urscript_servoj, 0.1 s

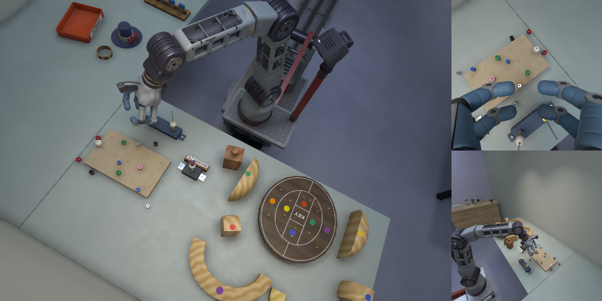R joints 29 5 85 -3 62 97, 784 -287 972, 38 -27 -88, -58 -81 0, 28, tips 18 -22 130, 18 22 131, -18 22 131, -18 -22 131. Torso joints 54. Base. Camera 1119 85 1781, -41 -8 -91, -45 89 12
servoj([0.5063, 0.0852, 1.4814, -0.0562, 1.0908, 1.7016])
rq_move(199)
set_thumb([0.018, -0.022, 0.130])
set_index([0.018, 0.022, 0.131])
set_middle([-0.018, 0.022, 0.131])
set_ring([-0.018, -0.022, 0.131])
set_torso([0.054])
set_base([0.000, 0.000, 0.0000])

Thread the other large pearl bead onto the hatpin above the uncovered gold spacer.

servoj([0.5181, 0.1943, 1.4073, -0.1016, 1.0626, 1.7999])
set_ring([-0.018, -0.023, 0.131])
